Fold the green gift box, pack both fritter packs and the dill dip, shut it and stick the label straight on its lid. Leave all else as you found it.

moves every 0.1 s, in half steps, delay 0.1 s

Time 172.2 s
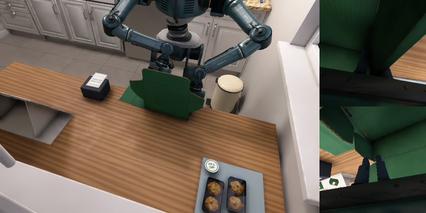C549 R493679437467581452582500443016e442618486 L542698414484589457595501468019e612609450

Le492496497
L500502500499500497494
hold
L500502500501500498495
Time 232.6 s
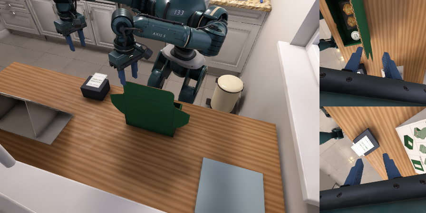C549 R413622438500600500441500419045e413588510 L477622388500600500435500424046e547589403

B500500573
B500500572
B500500566
B500500558
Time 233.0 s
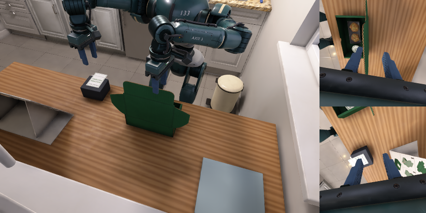C549 R433622415500600500459500409045e417588485 L506622380500600500453500412046e571589409

B500500545
B500500532
B500500517
L500500500
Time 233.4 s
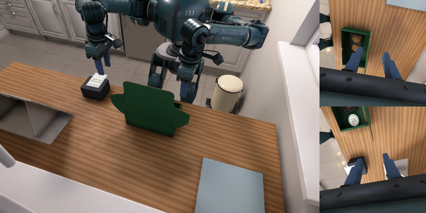C549 R449622402500600500473500404045e423588469 L526622378500600500466500406046e586589416

hold
hold
hold
R502504501 L502504501
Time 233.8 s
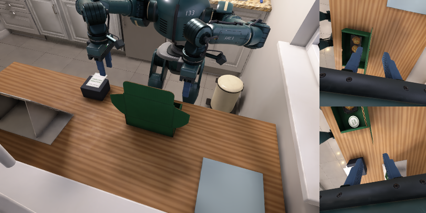C549 R450622402500600500474500404045e424588469 L527622378500600500467500406046e587589417

R504520500 L506520502
R510540497 L509540503
R512568496500498500500 L511568504500498500500
R510588497 L509588503
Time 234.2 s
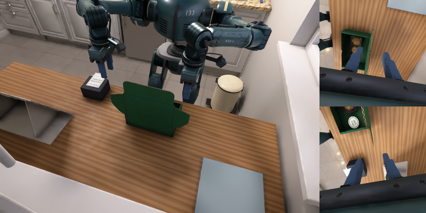C549 R451626401500600500474500404045e423590468 L528626378500600500467500406046e589591416

R504598500 L506598502e522544493
R502594501500500500497 L502592501500500500497e515540495
R502582501 L502580501e508534495
R502564501498500499497 L502564501500500500497e509524499
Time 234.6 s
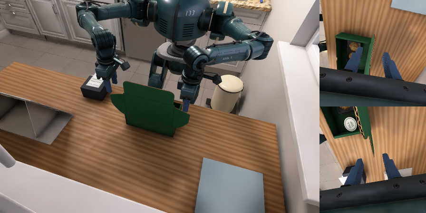C549 R452645401500600500474500403042e420599468 L529645379500600500468500405044e594600415

R500548500 L500546500500500500497e504518500
R499534502500500500497 L499534502500500500497
R500518500 L498518499500500500497
R500508500500500500497 L500506500500500500497
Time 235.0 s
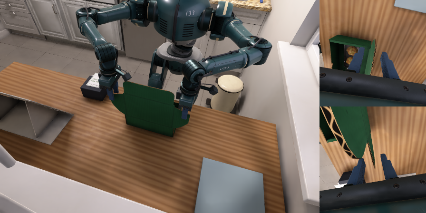C549 R452656401500600500474500403036e419604468 L529656379500600500468500405038e595605414

R500502500500502500500 L499500502500498500497
R500500504500508500497 L500500504500492500497
R503500510500524500500 L504500508499474502497
R506500513500542500497 L503500514499456502497
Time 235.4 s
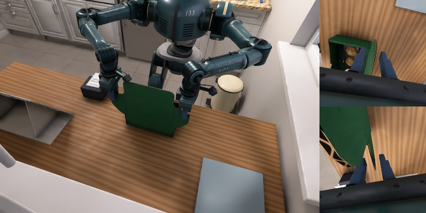C549 R452658401500600500472500404030e419604468 L529657379500600500470500404032e595605414

R509500516500552500500 L502500518500448500497
R510500519500556500497 L501500520500444500497
R511500517498558499500 L501500522500442500497e511490504
R513500516500558500497e495492507 L499500521500442500497
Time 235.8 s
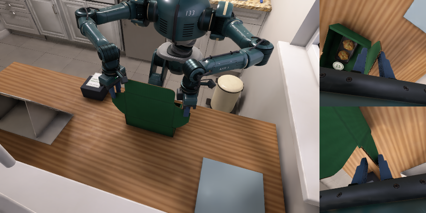C549 R454658405500600500440500420024e417604470 L530657382500600500506500400026e597605415

R515498516500558500500 L495498519500442500497
R516498514500558500497 L492500521499442502497
R517500513500558500500 L492500523499442502497
R521500512500558500497 L487500523502442501497
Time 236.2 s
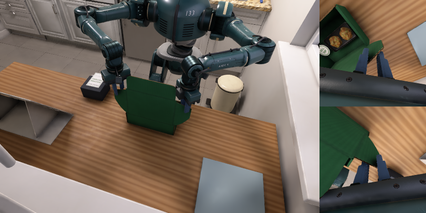C549 R457657408500600500412500452019e416603471 L529657387500600500547499412020e599604415

R526500510500558500500 L484500522502442501500
R527500508501558498497 L482500521499444502497
R528500504499558497500 L478500520499442502500e492494499
R527500501498558499497 L477500517501442503497e484488498
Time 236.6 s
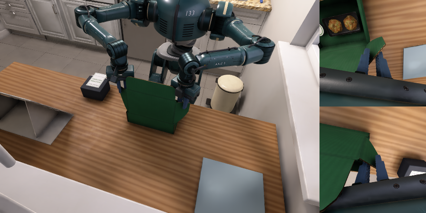C549 R461657410499600500400499493014e417602470 L527657391501600500580499439016e598604415

R528500500500558500500 L476500514501442503500e482492498
R527500495501560498497 L474500512499442502497
R526500493499558497500 L473500509500442500500
R524500492498556499513 L475500506500442500508
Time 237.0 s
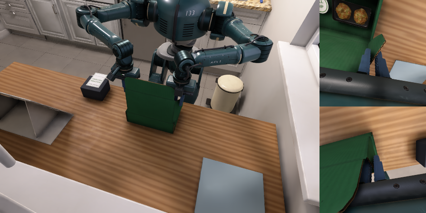C549 R467657410500600500407499536007e420601468 L522657394500600500598500478012e594602415

R524500492500550500500 L475500504500450500500
R521500491500536500500 L482500502500464500500
R503502497500502500500 L496502499500498500500
R490502503501466498500 L510500497501534498500
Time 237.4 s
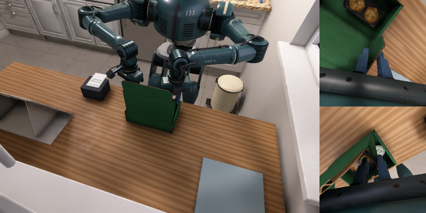C549 R471657408500600500425500566020e423601465 L518657395500600500599500513020e591602414

R480500508501442498500e487498512 L518500496501556498500e515498501
R478500509500434500505 L521500495501566498505e520498503
R476498506500432500500 L524500492501570498500e520500503
R476498502500432500500 L523498489501568498500
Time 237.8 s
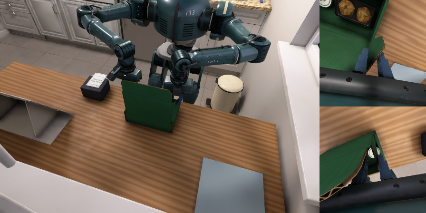C549 R468658410500600500407500536025e420601468 L521657394500600500598500478025e593602414

R473498499500432500500 L522498487500568500500
R475498499500432500500 L521498484500566500500
R481500499500446500500 L517500487501554498500
R485500499500462500500 L514500490501538498500
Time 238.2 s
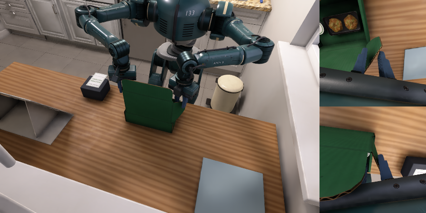C549 R463657410500600500401500487025e418602470 L526657392500600500575500434025e597603415

R492500499500478500500 L507500494500522500500
hold
L500500500
hold
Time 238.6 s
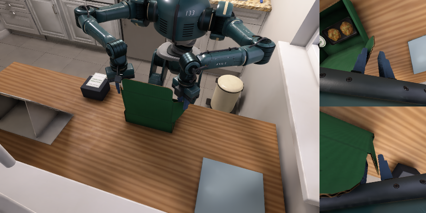C549 R461657410500600500405500468025e417603471 L528657390500600500561500421025e598604415

R497496501500500500510 L499496502
R494480504500496500500 L499480504500502500500
R490462509500490500500 L499460508500506500475
R488448515500478500500 L497438514500510500500e497468503
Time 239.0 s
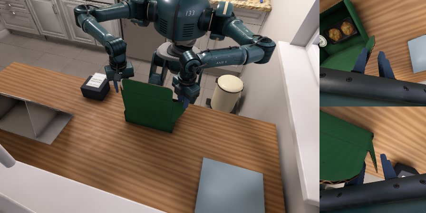C549 R460654410500600500406500466035e416602471 L527654391500600500561500420025e598603415

R485444522499464502500 L493426512500512500500e490458505
R488460527498446506500 L490434503501518498500e484468503
R494482534497434508500 L488452491501522498500e478480501
R498494535495426509500 L485460484500524500500
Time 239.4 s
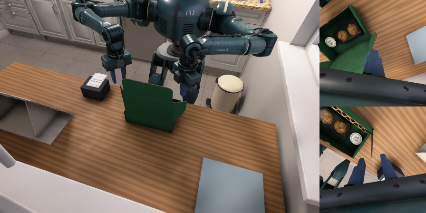C549 R457645415498600498421497439035e414598475 L526640392500600500551500414000e597596416

R497498537495424509500 L485464484500526500500
R497496537495424509500 L485462484500526500500
R500494536495424507500 L485464484500526500500
R500496536497426508500e479498533 L485464484500524500500
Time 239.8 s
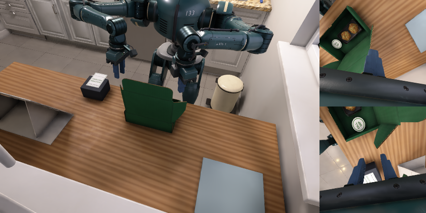C549 R457644423494599490466489406035e409598482 L523632389500600500534500406000e591593416

R500500536497426509500e482498532 L485466484500524500500
R505512532496426511500e484506526 L482466485500526500500
R511528528495426513500e487516519 L480468486500526500500
R520548522494426517500e493518508 L472474490498524499500
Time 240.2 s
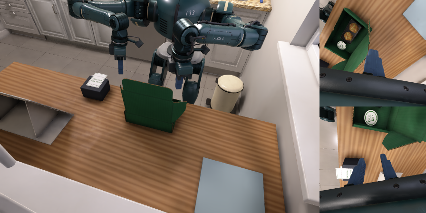C549 R457645430494598484521485403035e405599488 L519625385500600501515501401000e585590416

R526566516495426519500 L463484495498524499500
R531578514494426521500 L455492501500524500500
R534582512494428523500 L449498505500522500500
R536582513492428523500 L444502507500522500500
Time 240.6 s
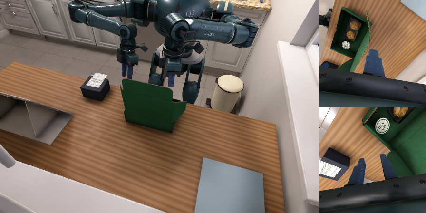C549 R463660434490596474570489429035e404604488 L511621385500600500498500400000e576588417

R536582511492430521500 L443502509500524500500
R526578505494446517500e512528479 L446502508500522500500
R518578498496462511500 L448504509498520499500
R507574488498480506500 L457510506498516499500
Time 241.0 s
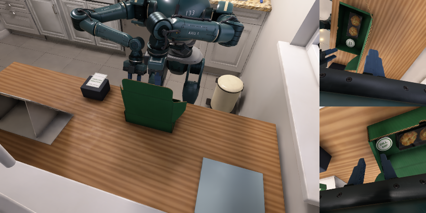C549 R469677435489593465595499468035e407611483 L499622386500600501481501402000e564588419

R500570483499494502465 L468516505500514500500
R498558482 L482522502
R499542487 L493526502
R498522493 L497530501
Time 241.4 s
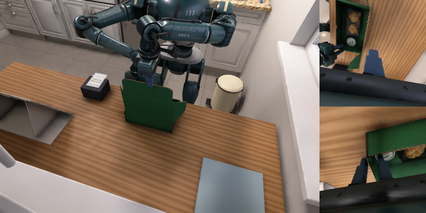C549 R469691432490593464596500473020e409618480 L493625387500600500473501404000e557590420

L499530502
R500502500 L501524503
L502518501e508502496
L501508498500502500500
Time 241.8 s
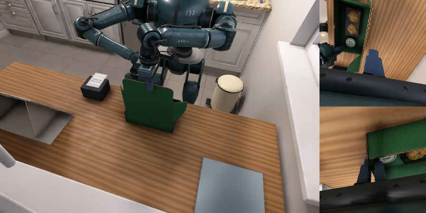C549 R469692431489593464596500473009e409619480 L493631388500600500474500404000e559593419

hold
hold
L500500500
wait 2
L503502514
L508502531
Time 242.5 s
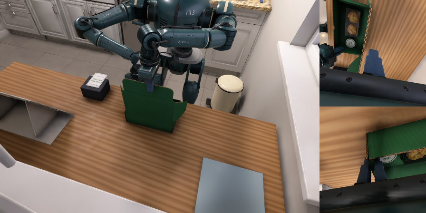C549 R469692431489593464596500473009e409619480 L493632388500600500473500404000e559593419

L512504547
L515508559
L516512566
L517512564501500503500e539498493
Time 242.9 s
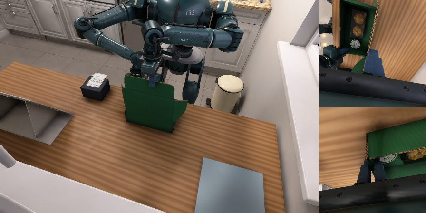C549 R469692431489593464596500473009e409619480 L496633397500600500473500404000e566593417

L517516559
L515520552
L511528545
L510534538
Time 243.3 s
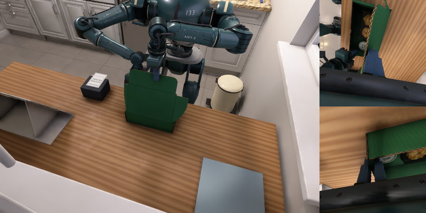C549 R469692431490593464596500473009e409619480 L499636410499600500473499404000e573594416

L507542532
L507550528
L506554525
L505554521
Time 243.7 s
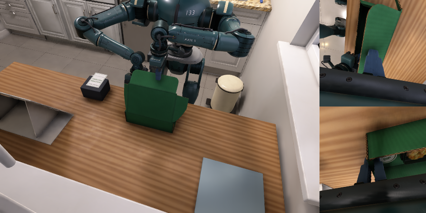C549 R469692431489593464596500473009e409619480 L502643417500600500473500404000e576597415

L502554511e503520497
L497558501
L493556485
L491548473
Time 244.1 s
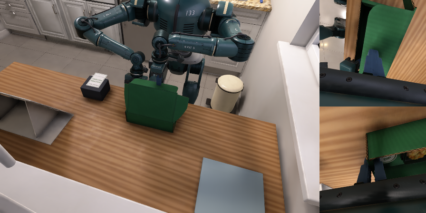C549 R469693431490593464596500473009e409619480 L502654419500600500473499404000e577602414

L492534469
L495516479
L500484500
L505456517
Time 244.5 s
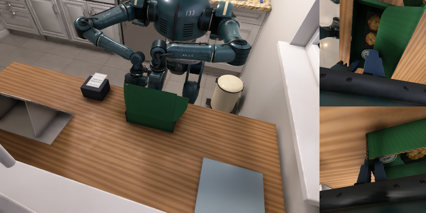C549 R469693431490593464596500473009e409619480 L501660415500600501473500404000e576605413

L499436502
L494432476
L490442464
L492458469
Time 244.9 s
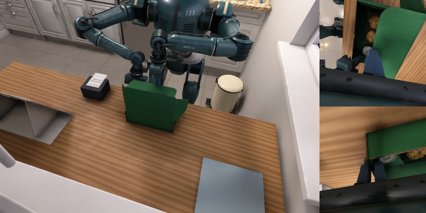C549 R469693431490593464596500473009e409620480 L501648415500600500473500404000e575600414

L495478483
hold
hold
hold
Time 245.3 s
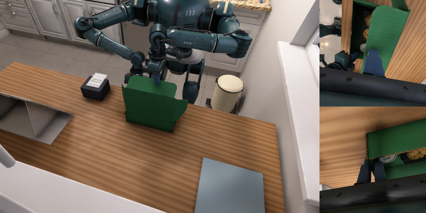C549 R469693431490593464596500473009e409620480 L500642410500600501473500404000e574598415

hold
hold
L499502497
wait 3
R500502500500500500526 L500486500e497484503
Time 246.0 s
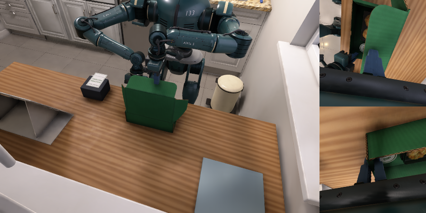C549 R469693431490593464596500473009e409620480 L499642410500600500473500404000e574598415

L501472498500500500540
L506462496500504500540
L515462493499510502540
R501492503505500498500 L526470488499518504540
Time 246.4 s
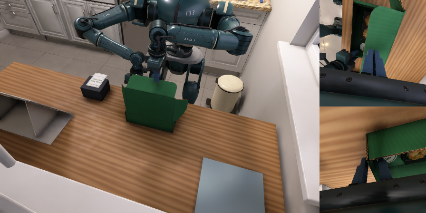C549 R469693431490593464596500473028e409620480 L500637410500600500472500404007e574594415

R502482507512500496500 L535480485500524504540
R505460517527500495500 L539486482500526504540
R508436524540500491540 L539488480500526504540
R506418525542502485540 L539488480500526504537
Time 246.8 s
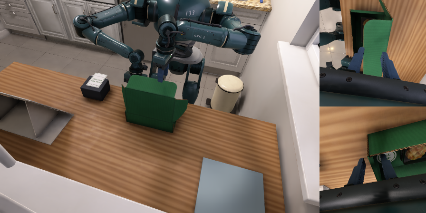C549 R470689433492596473596500473035e409616480 L507632407497600500457499410043e581594415

R494410521535508485540 L539488482500526504500
R474402507516520487535 L539488482500526504500
R458394493498532489500 L537490482500526506500
R451392484491538490500e472456558 L534496478500526506500
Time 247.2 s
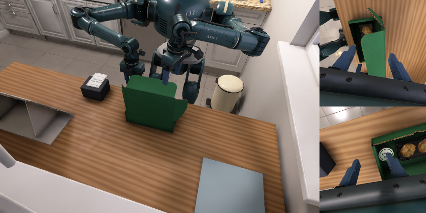C549 R468670437502600495594497466063e407607483 L515630403493600502440497420079e590595415

R453398476490540492500 L531502475500528506500
R461412456495540490500 L531512469500530506500
R471430434500538487500 L526520465497530508500
R484448409508536484500 L523528461497530509500e528516504
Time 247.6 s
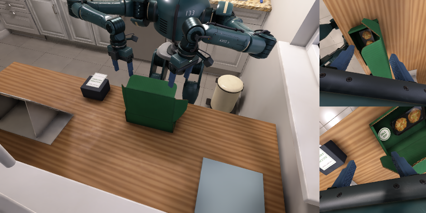C549 R459648432507599488580487441080e403600492 L522630398488599503425493434080e597599416

R493466397513534483500 L520532463498530510500e526520503
R499490404514528486500 L516540468499528508500
R502516424510522489500 L511552476498520506500
R504548455505514491500 L504568489499512504500
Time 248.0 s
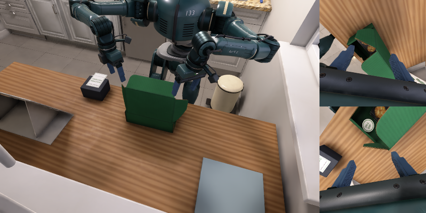C549 R457640412517598493562484423080e410597480 L526637390482598505413486452080e602603416

R507568481501506496500 L498576499499506502500
R506566496 L494568504
R504550500 L497550503
R502528501 L499526502
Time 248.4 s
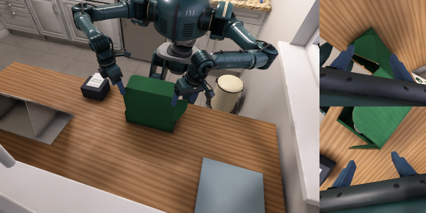C549 R458651406520598495556484418080e413603475 L526651389480598506411485457080e604611416

R502510501
L500500500
hold
hold
hold
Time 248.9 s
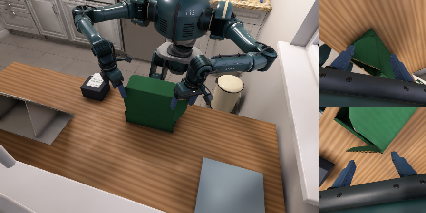C549 R458655406520598495556484419080e412605475 L526655389480598506411485457080e604613416

hold
L500498500
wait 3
R502510505500500500490 L498510506500500500490
R504522512 L497522514
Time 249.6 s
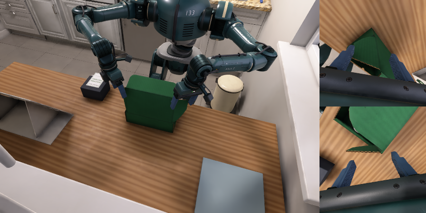C549 R458655406520598495556484419080e412605475 L526654389480598506411485457080e604613416

R509532516 L494532521
R517534519e495504509 L489532524499502502500e503508503
R526526512500502500500e500504500 L480524525
R535512504e509504488 L468514522
